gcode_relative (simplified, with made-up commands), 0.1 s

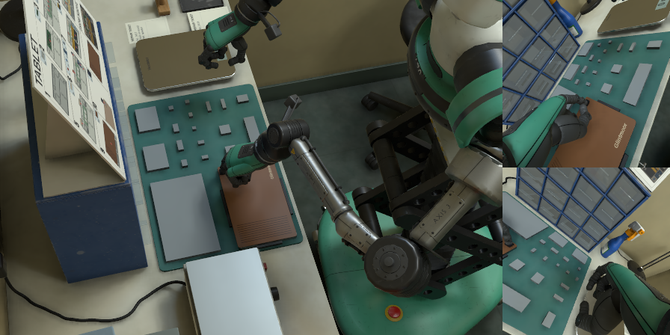R 471 -245 109, 0 0 -100, 100 10 0, 11, tips 17 29 106, 18 65 108, 6 43 74, -10 40 66, -22 39 60. L 451 13 34, -12 5 -99, -90 42 13, 0, tips 32 -78 95, 29 -110 122, 5 -41 64, -10 -38 59, -22 -37 55. Base. Camera 603 914 1370, -10 -57 -82, -99 15 1

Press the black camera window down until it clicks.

T1 G91 G1 X0.0 Y0.0 Z0.0 A0.0 B0.0 C0.0 S10.4
T2 G91 G1 X-1.9 Y5.1 Z5.4
